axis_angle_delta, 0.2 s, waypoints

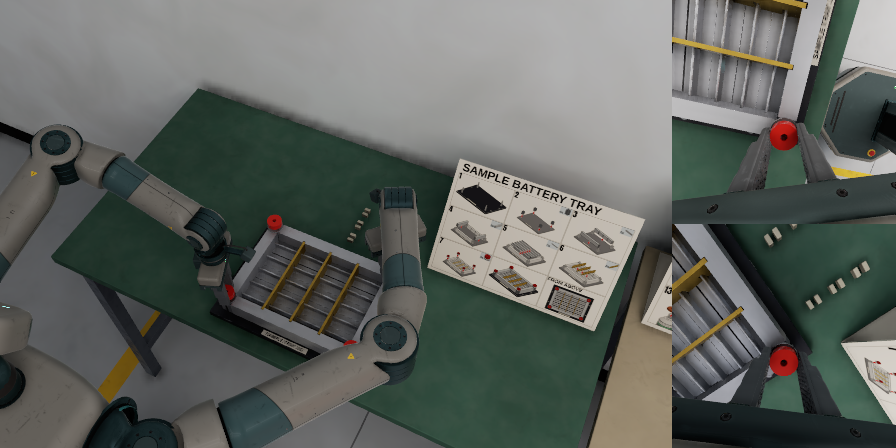R 738 -380 83, 0 0 -100, 72 -70 0, 37. L 513 -49 84, 0 0 -100, -94 -34 0, 35. Base. Camera -57 -667 1455, 51 28 -81, 44 -90 -3

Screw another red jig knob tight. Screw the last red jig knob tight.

right position: -0.1 0.0 0.0; rotation: 0.00 0.00 1.00 17.5; gripper: 5.2
left position: 0.0 0.0 0.0; rotation: 0.00 0.00 1.00 17.5; gripper: 4.6
base: 0.0 0.0 0.0
